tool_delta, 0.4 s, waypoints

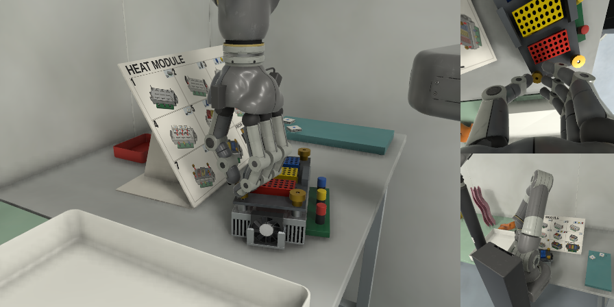R 20 251 570, 1 100 0, 77 -1 -63, 15, tips 0 -20 176, 30 17 178, 0 18 178, -30 17 178. Base. Camera 361, 0 35 94, 100 0 0

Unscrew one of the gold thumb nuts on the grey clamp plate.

R500499494500500499494t500501500i500500500m500496499r500500500 B500500500
